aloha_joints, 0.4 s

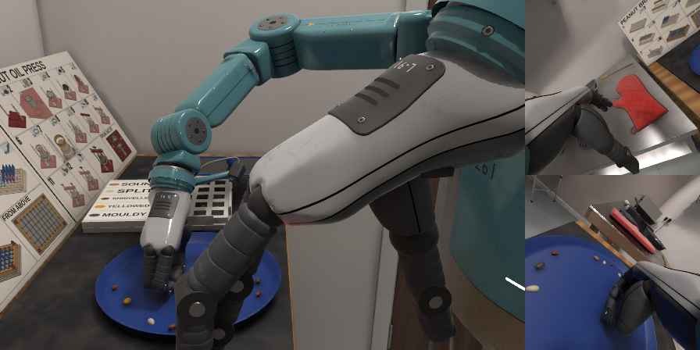R joints 96 45 -111 94 108 -31 -32, 523 -148 12, 2 5 -100, 39 92 5, 0, tips 18 36 105, 19 54 107, 6 44 72. L joints 78 56 -41 132 66 -106 60, 446 244 237, 0 0 -100, -100 0 0, 96, tips 15 12 123, 21 -106 124, 4 -106 125. Torso joints 280. Base. Camera 517 422 391, -20 -92 -35, -98 21 0
[1.356, 0.974, -0.717, 2.308, 1.151, -1.850, 1.043, 1.00, 0.015, 0.012, 0.123, 0.021, -0.106, 0.124, 0.004, -0.106, 0.125, 1.675, 0.790, -1.929, 1.638, 1.887, -0.544, -0.559, 0.00, 0.018, 0.036, 0.105, 0.019, 0.054, 0.107, 0.006, 0.044, 0.072, 0.280, 0.000, 0.000, 0.000]

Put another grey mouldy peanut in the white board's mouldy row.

[1.356, 0.975, -0.717, 2.308, 1.151, -1.850, 1.043, 1.00, 0.015, 0.012, 0.123, 0.021, -0.106, 0.124, 0.004, -0.106, 0.125, 1.694, 0.797, -1.908, 1.635, 1.903, -0.579, -0.563, 0.00, 0.018, 0.039, 0.105, 0.020, 0.051, 0.107, 0.006, 0.044, 0.067, 0.280, 0.000, 0.000, 0.000]
